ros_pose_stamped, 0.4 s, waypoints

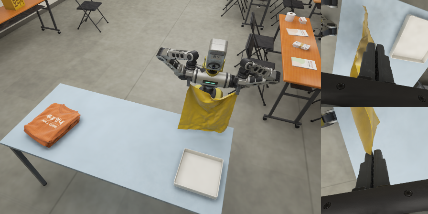R 340 -152 446, 18 0 -98, 98 -1 18, 1. L 342 179 448, 17 0 -98, 98 0 17, 2. Base. Camera 1515 -56 1430, -67 -17 -72, -25 97 1
right_pose: {position: {x: 0.3400, y: -0.1520, z: 0.4465}, orientation: {x: 0.706, y: 0.702, z: 0.064, w: 0.064}}
right_gripper: {position: 0.0012}
left_pose: {position: {x: 0.3416, y: 0.1791, z: 0.4477}, orientation: {x: 0.706, y: 0.703, z: 0.061, w: 0.062}}
left_gripper: {position: 0.0019}
base: {forward: 0.0000, left: 0.0000, turn_left: 0.000}

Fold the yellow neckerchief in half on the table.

right_pose: {position: {x: 0.3412, y: -0.1510, z: 0.4468}, orientation: {x: 0.707, y: 0.702, z: 0.063, w: 0.064}}
right_gripper: {position: 0.0030}
left_pose: {position: {x: 0.3421, y: 0.1802, z: 0.4472}, orientation: {x: 0.706, y: 0.703, z: 0.061, w: 0.063}}
left_gripper: {position: 0.0012}
base: {forward: -0.0232, left: 0.0015, turn_left: -0.075}
